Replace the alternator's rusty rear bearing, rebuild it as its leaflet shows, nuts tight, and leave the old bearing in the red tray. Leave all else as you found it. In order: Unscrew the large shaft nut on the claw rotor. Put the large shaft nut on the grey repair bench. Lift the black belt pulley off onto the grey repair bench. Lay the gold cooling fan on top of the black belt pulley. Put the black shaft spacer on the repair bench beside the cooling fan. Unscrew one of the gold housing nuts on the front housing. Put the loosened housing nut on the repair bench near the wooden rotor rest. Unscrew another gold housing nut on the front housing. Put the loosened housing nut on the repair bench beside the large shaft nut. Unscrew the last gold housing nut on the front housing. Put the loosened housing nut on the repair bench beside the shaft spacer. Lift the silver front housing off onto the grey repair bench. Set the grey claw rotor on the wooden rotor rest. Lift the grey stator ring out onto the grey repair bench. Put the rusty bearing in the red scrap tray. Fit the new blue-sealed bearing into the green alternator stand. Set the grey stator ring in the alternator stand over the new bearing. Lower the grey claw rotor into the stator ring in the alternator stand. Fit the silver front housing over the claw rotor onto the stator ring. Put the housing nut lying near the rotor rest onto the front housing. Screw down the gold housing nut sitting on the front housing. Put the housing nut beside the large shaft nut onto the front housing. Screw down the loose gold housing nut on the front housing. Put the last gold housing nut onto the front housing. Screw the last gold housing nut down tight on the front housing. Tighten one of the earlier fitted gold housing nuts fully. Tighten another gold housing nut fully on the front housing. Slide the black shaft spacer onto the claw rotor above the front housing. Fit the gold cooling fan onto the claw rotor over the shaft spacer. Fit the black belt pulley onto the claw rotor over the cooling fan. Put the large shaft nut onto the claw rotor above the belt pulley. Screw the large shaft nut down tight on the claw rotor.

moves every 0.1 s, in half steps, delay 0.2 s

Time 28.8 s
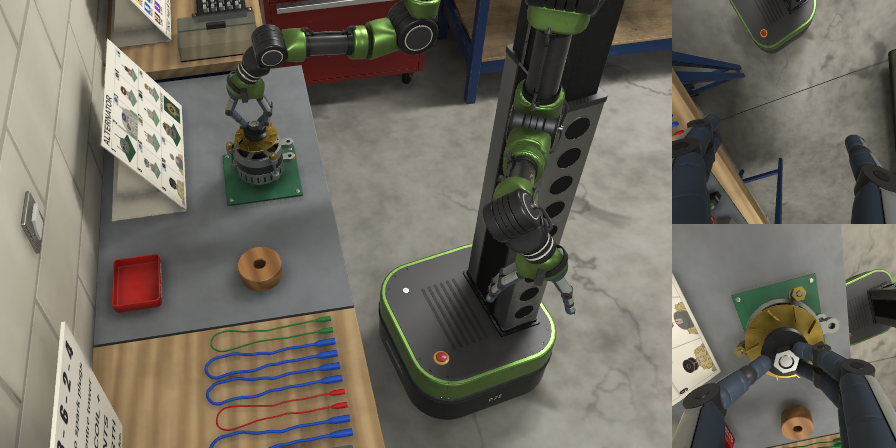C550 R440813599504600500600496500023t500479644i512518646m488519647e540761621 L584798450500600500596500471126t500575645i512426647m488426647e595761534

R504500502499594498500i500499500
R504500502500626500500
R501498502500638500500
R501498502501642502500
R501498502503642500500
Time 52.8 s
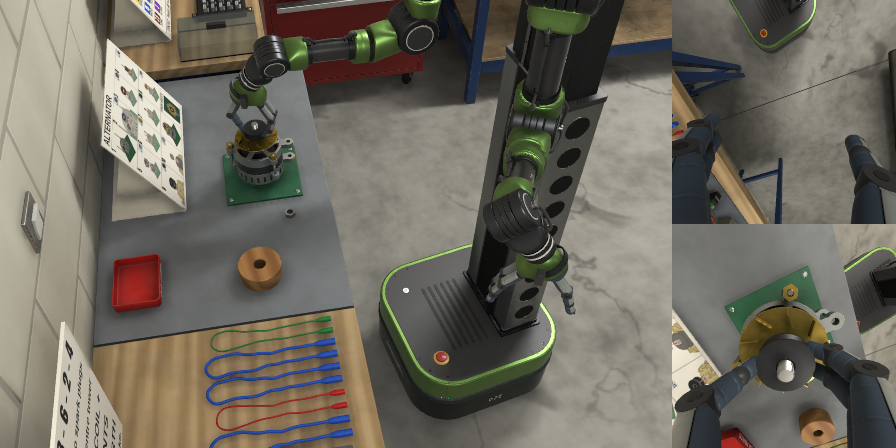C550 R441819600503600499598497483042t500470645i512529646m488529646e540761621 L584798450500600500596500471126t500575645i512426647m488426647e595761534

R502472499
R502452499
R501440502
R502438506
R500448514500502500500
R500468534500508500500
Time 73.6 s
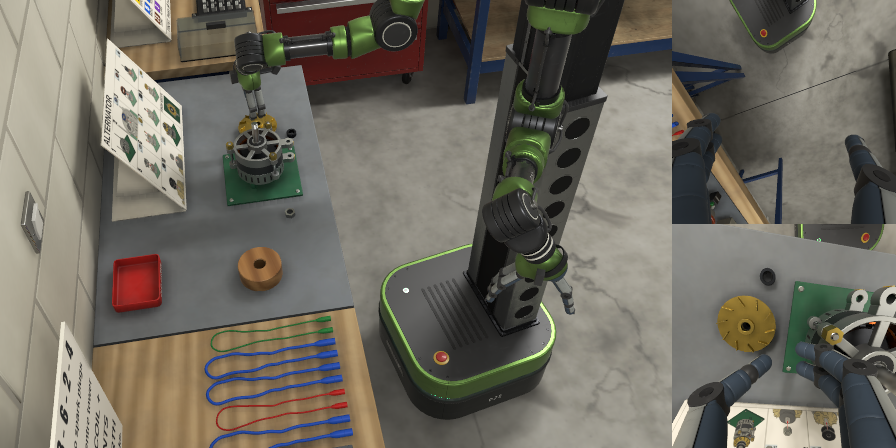C550 R434824623501600496534496406025t500478646i512521646m488520647e523757620 L584798450500600500596500471126t500575645i512426647m488426647e595761534

R461490393499516498500
R475502410497512500500
R488518438498508501500
R495528465498506501500
R498532484
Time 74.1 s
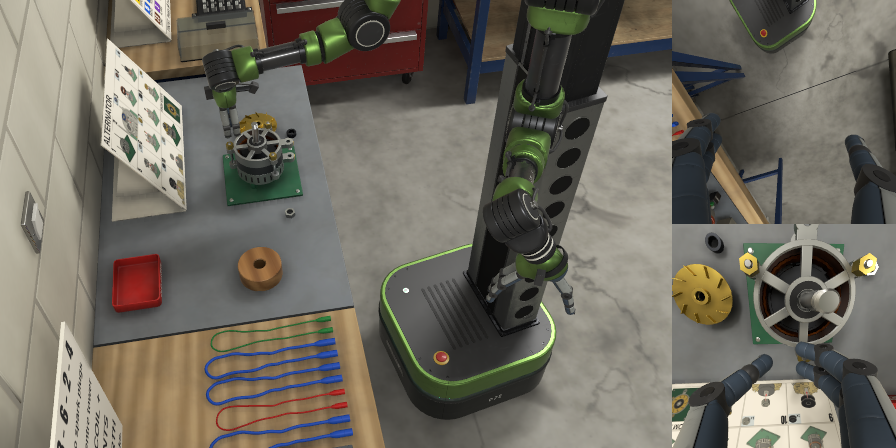C550 R424822601501600496522495403024t500479646i512521646m488520647e509750611 L584798450500600500596500471126t500575645i512426647m488426647e595761534

R501530494
hold
R501508502
hold
hold
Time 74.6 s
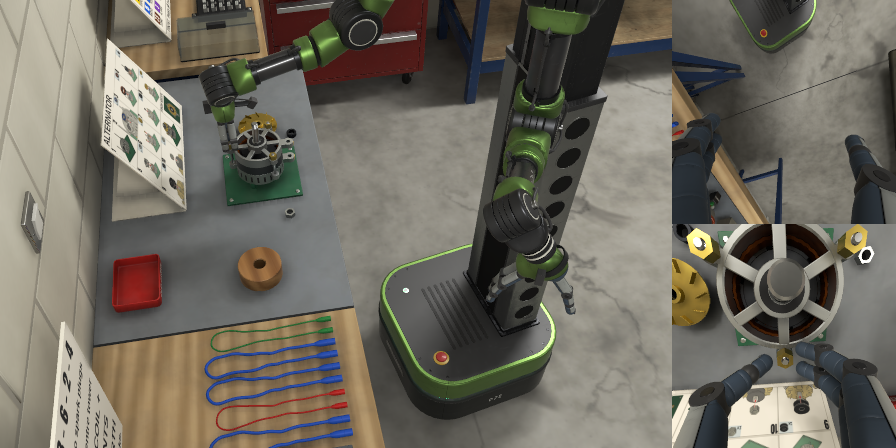C550 R424828597501600495520495402024t500479646i512521646m488520647e506748609 L584798450500600500596500471126t500575645i512426647m488426647e595761534

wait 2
R501498502500498500500t500505500i500495500m500495500
hold
R501498502500500500500t500505500i500495500m500495500
R502498503500502500500t500505500i500495500m500495500
Rt500505500i500495500m500495500
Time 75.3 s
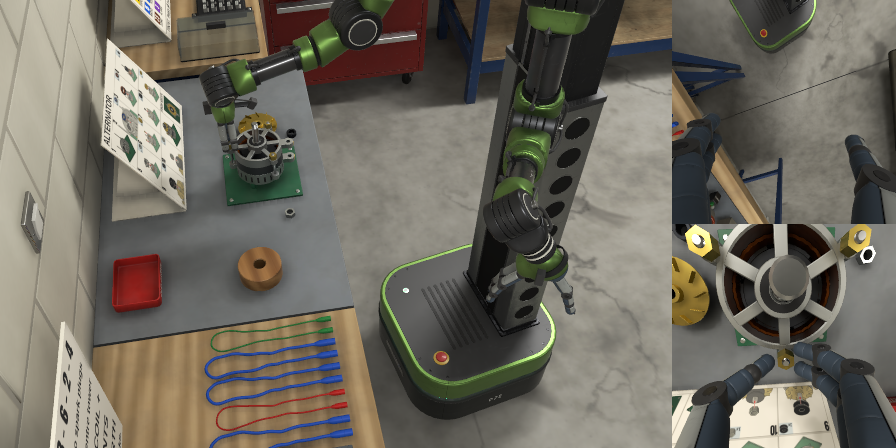C550 R424828597501600495521495402016t500483646i512517647m488516647e506748609 L584798450500600500596500471126t500575645i512426647m488426647e595761534

R501500502500494500500t500505500i500495500m500497500
R500500500500460500500t500502499i500499499m500498499
R500500500500420500500t500506497i500496498m500495498
R500500500500392500500t500510495i500492497m500491497
R500498500500382500500i500493498m500493497
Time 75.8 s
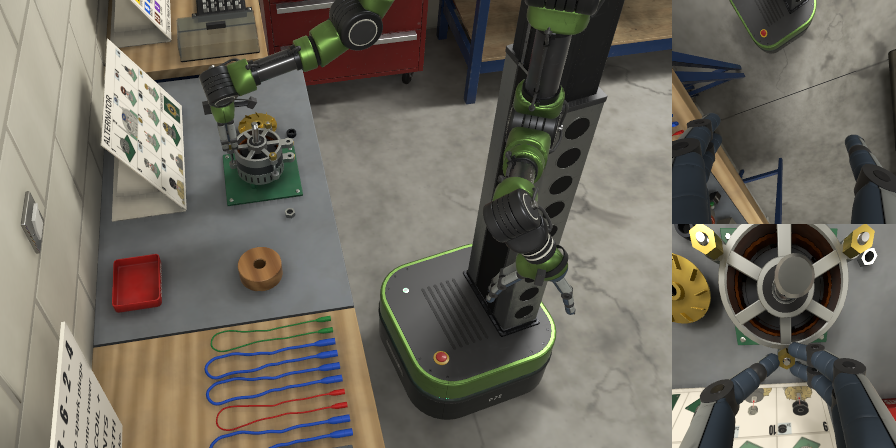C550 R423828598502600495532495405009t500487646i512513647m488513647e509750610 L584798450500600500596500471126t500575645i512426647m488426647e595761534

R500498500498378501500t500510496i500493498m500493497
R500498497500378503500t500511495i500493497m500492496
R500498497500378503500t500512494i500492496m500491496
R502498499500384503500t500509496i500494497m500493497
R502498499500418503500t500503499i500498500m500498500
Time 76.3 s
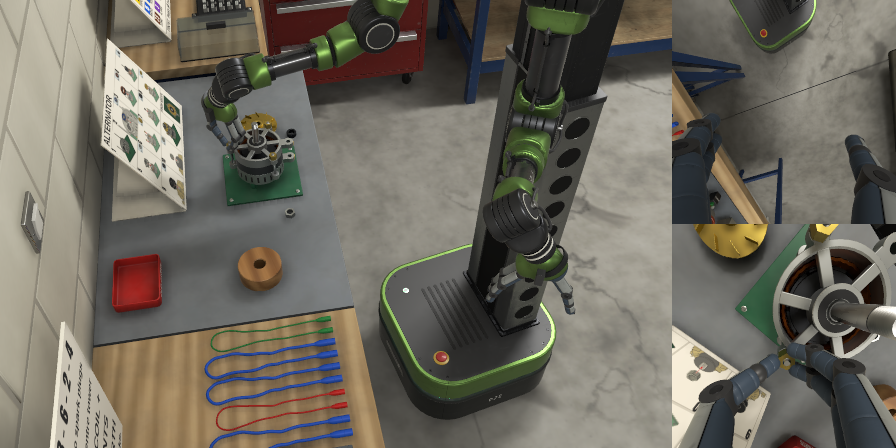C550 R423828597506600498593494463006t500488645i512512646m488511646e519755615 L584798450500600500596500471126t500575645i512426647m488426647e595761534

R503498500500464503500t500499500i500501500m500501500
R504498502498524501500t500498500i500502500m500503500
R504498502497574500500t500497500i500503500m500504500
R502498503500610500500t500496500i500505500m500505500
R502498503500630500500t500494500i500506500m500506500
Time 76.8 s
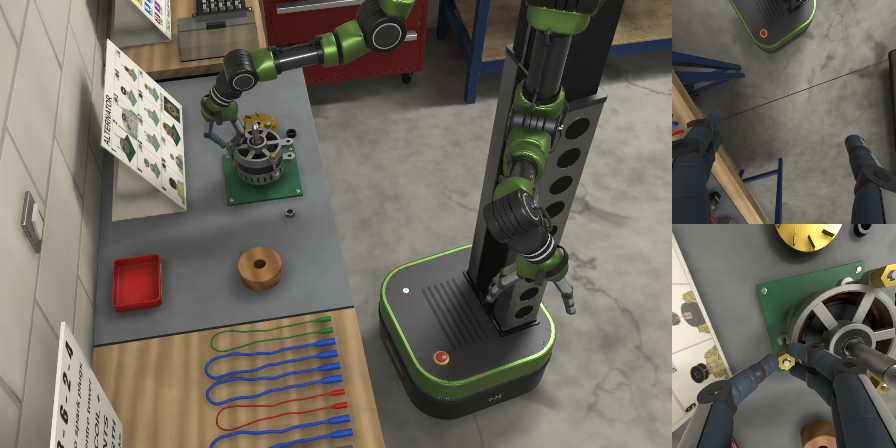C550 R423828597505600500600495495011t500485645i512513646m488513646e520756616 L584798450500600500596500472126t500575645i512426647m488426647e595761534

R502498503501638502500t500495500m500504500
R501496502501642502500
R501498502503642500500t500499500
R501498502503642500500t500501500
R502498503503642500500t500501500
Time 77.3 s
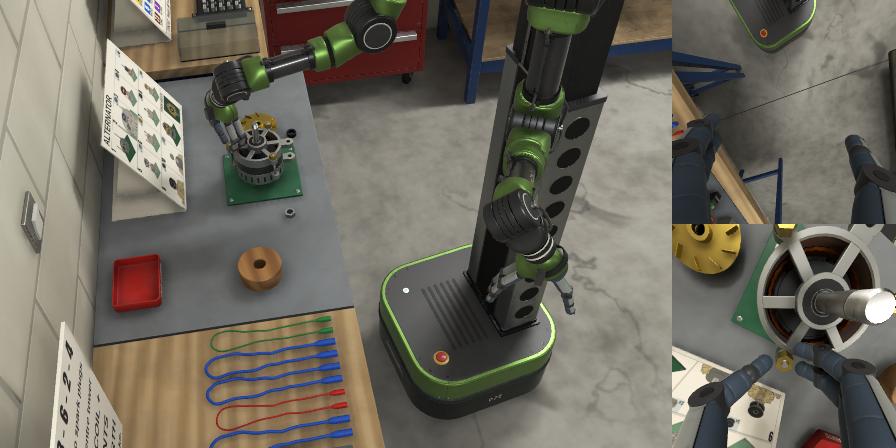C550 R424828597503600495554494416023t500479645i512519646m488519646e510750611 L584798450500600500596500471126t500575645i512426647m488426647e595761534

R504496502502640499500t500501500i500499500m500499500
R505496504502610499500t500505500i500496500m500496500
R505496504502564499500
R510498503i500496500m500495500
R512498499499506498500t500506499i500501500m500495500
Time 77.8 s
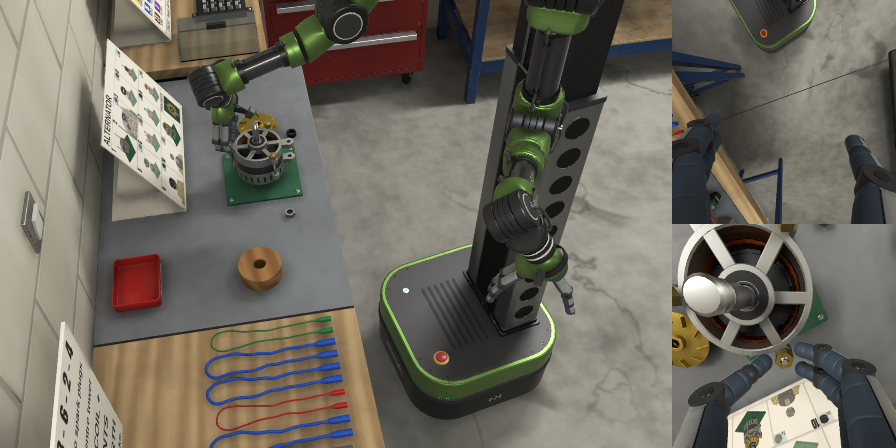C550 R423828598497600496463495407021t500480646i512518646m488517646e495740607 L584798450500600500596500471126t500575645i512426647m488426647e595761534

R510498497499468498500t500506499m500495500
R509498496499422498500t500501499m500495500
R503498498500384500500m500495500
R500500500500364500500t500498500m500495500
R498500501500358500500m500494499
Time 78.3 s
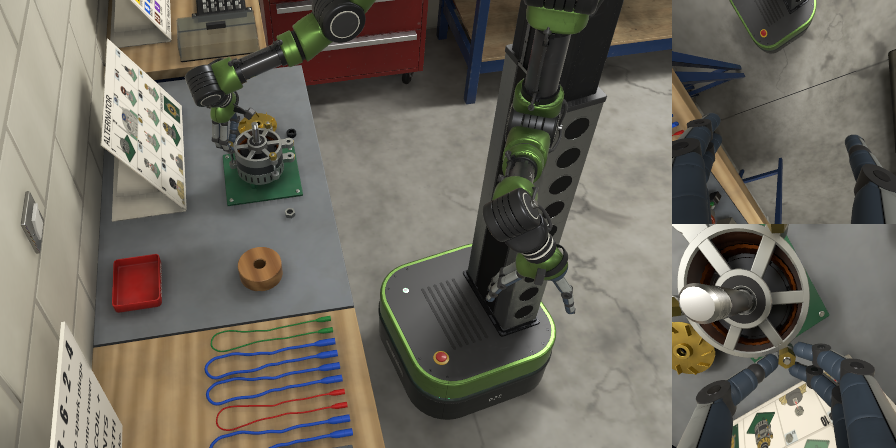C550 R424828598499600495481495402013t500484645i512518646m488511647e501744608 L585798450500600500596500472126t500575645i512426647m488426647e595761534

R500500503500356500500t500501500i500499500m500499499
R501500502501356502500t500506498i500496499m500496498
R501498502500356503500t500511496i500492498m500493497
R501498502501360504500t500512495i500491497m500491496
R501498502501366504500t500512495m500491496
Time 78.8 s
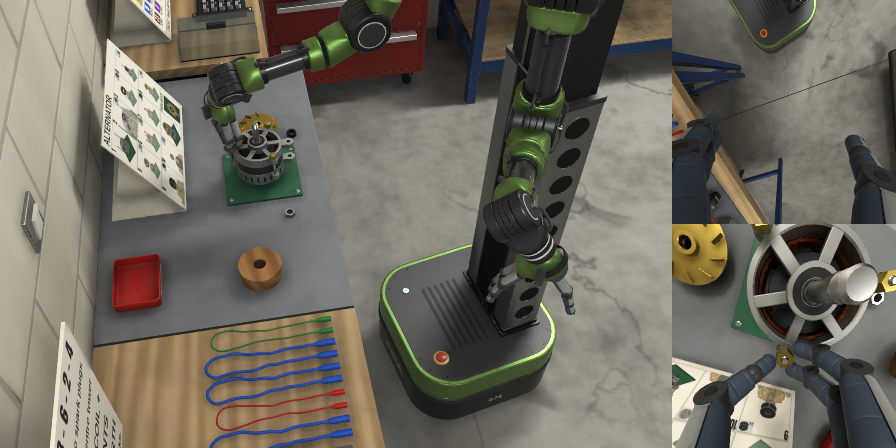C550 R423828597505600496574493433011t500484645i512516646m488508646e515753613 L584798450500600500596500472126t500575645i512426647m488426647e595761534

R501498502501390504500t500510496m500493497
R500496503501430504500t500504499i500499500m500502500
Rt500497500i500504501m500511501
Rt500494501i500506501m500514501
R501498504t500493501i500506501m500514501
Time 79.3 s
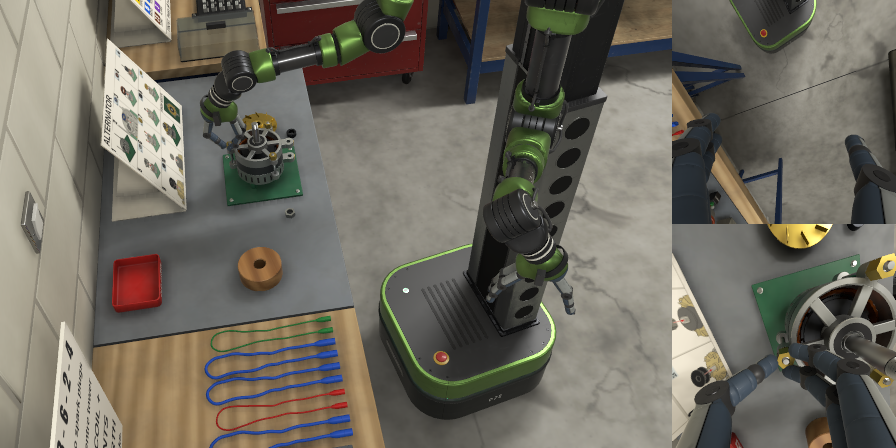C550 R423828596506600501600494504008t500485644i512514645m488506645e521756617 L584798450500600500596500472126t500575645i512426647m488426647e595761534

Rt500496501i500504501m500511501
R501498502498500501500i500501501m500504501
Rm500500501
Rm500498500
R501498502500504500500
